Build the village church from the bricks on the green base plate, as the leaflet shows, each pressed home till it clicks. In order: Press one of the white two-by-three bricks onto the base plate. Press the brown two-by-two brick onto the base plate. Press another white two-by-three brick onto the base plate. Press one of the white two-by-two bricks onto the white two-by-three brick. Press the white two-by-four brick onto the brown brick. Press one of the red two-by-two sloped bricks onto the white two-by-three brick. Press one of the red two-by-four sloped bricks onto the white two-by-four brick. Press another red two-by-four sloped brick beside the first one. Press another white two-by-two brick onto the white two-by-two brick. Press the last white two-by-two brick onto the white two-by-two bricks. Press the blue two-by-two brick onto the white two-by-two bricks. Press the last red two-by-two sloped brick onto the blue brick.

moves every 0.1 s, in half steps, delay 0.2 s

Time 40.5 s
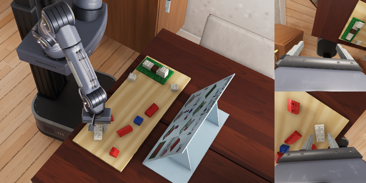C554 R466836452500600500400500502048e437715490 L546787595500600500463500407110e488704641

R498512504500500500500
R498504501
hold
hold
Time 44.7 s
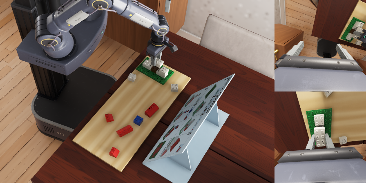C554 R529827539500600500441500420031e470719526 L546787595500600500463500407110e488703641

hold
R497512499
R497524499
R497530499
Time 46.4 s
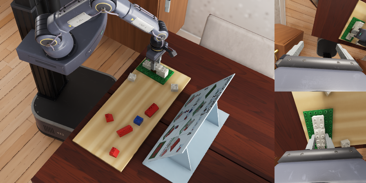C554 R529835539500600500441501420031e473722526 L546787595500600500463500407110e488703641

hold
R497510499500500500510
R497500499500500500515
hold
hold
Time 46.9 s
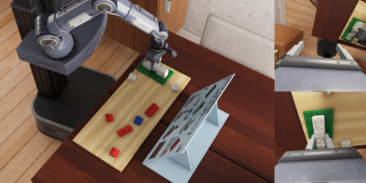C554 R529836539500600500441500420032e474723526 L546787595500600500463500407110e488704641

R497496502
R498490501
R497468499
R495444496500502500500
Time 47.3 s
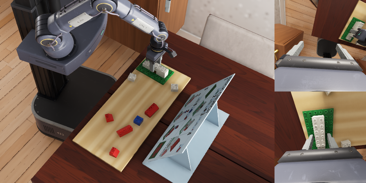C554 R529836539500600500441500420046e474723526 L546787595500600500463500407110e488704641

R482442480500518500500
R467460459500538500500
R451474436500558500500
R440486424500570500500
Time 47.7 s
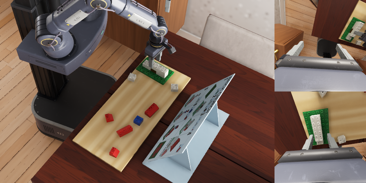C554 R527826536500600500434500425046e469718525 L546787595500600500463500407110e488703641

R435494420500576500500
R433500416500578500500
R434504418500576500500e464486474
R437508419500576500500
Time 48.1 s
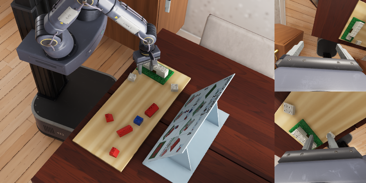C554 R513824518500600500404500473046e457710521 L546787595500600500463500407110e488703641

R437510419500576500500
R435512420498574501500
R435512420498574501500
R434514418500576500500
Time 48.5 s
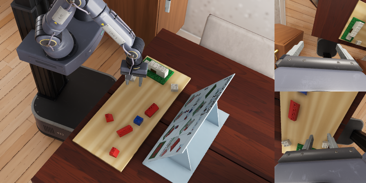C554 R502826503501600500402500522046e452708517 L546787595500600500463500407110e488704641

R437514419500574500500
R437516419500574500500
R435516420498576501500
R437516423498572501500
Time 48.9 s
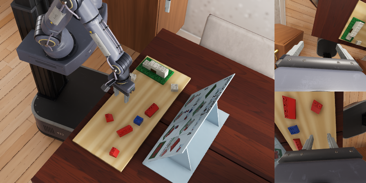C554 R489829486500600500428500570046e449708513 L546787595500600500463500407110e488704641

R453516442500554500500
R469516462500534500500
R485510481500518500500
hold
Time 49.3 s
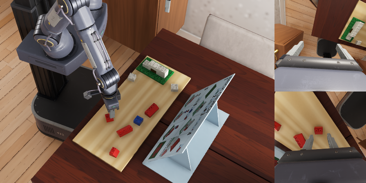C554 R477832471500600500467500594046e448710507 L546787595500600500463500407110e488704641

hold
hold
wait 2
R500498504
hold
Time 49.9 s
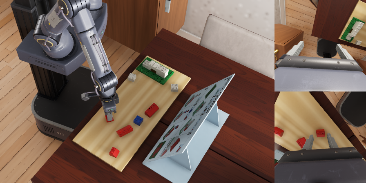C554 R476833470500600500472500596046e449711506 L546787595500600500463500407110e488704641

hold
hold
R500514500
R500528500
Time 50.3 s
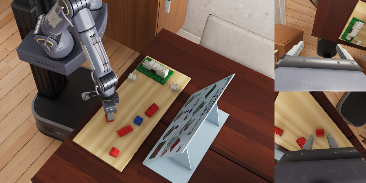C554 R476833470500600500471500596046e449711506 L546787595500600500463500407110e488704641

R497536499
R498532501500498500494
R498522501
R498512501
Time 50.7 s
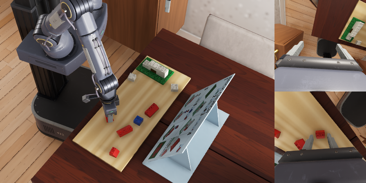C554 R477838470500600500471500596046e452713504 L546787595500600500463500407110e488704641

hold
hold
hold
R499500503500500500460
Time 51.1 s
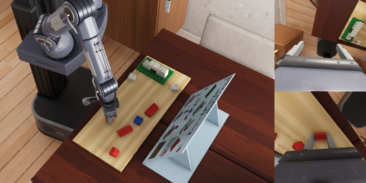C554 R476842470500600500471500596040e454715502 L546787595500600500463500407110e488704641

hold
hold
hold
hold
